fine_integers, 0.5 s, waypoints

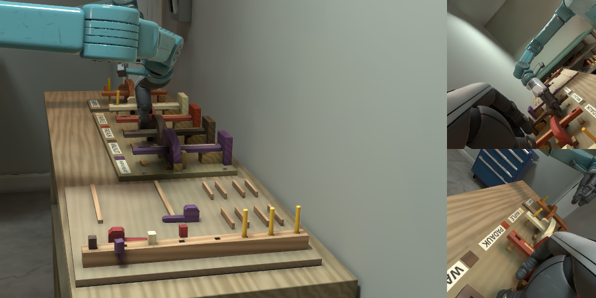R 489 21 54, -1 3 -100, 1 100 3, 15, tips 25 26 125, 15 67 125, 6 43 74. L 521 289 164, 4 -53 -85, -6 85 -53, 5, tips 15 -37 124, 21 -56 125, 4 -57 125. Base. Camera 220 -1396 424, 30 91 -28, 95 -30 4
48874,2147,5439,-225,-31319,-544,1450,2451,2592,12459,1500,6747,12523,608,4339,7412,52083,28927,16442,-1084,29946,-8560,498,1498,-3672,12423,2095,-5624,12497,418,-5716,12537,0,0,0

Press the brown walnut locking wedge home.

50964,2064,5349,-194,-31397,-574,1385,735,2718,12382,1473,6764,12510,600,4365,7432,52230,28932,16369,-1091,29959,-8569,519,1511,-3648,12419,2094,-5643,12504,422,-5723,12471,19,2,1
